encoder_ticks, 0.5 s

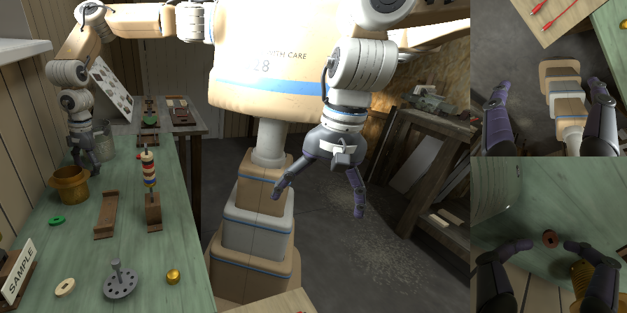R joints 86 85 -125 98 -47 -8 29, 250 -556 10, 8 -3 -100, 31 95 0, 45, tips 0 -31 130, 0 30 130. L joints 106 10 -105 92 -77 14 -98, 392 117 190, 0 0 -100, 0 -100 0, 126, tips 0 75 146, 0 -74 147. Torso joints 549. Base. Camera 754 37 454, -86 -18 -48, -25 97 8
3029,3017,630,3163,1514,1958,2374,45,0,-31,130,0,30,130,3252,2159,849,3095,1176,2211,933,126,0,75,146,0,-74,147,549,0,0,2048

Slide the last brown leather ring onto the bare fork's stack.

3006,2996,620,3150,1548,1959,2376,18,0,-17,130,0,17,130,3251,2158,849,3094,1176,2212,932,126,0,75,146,0,-74,147,549,0,0,2048
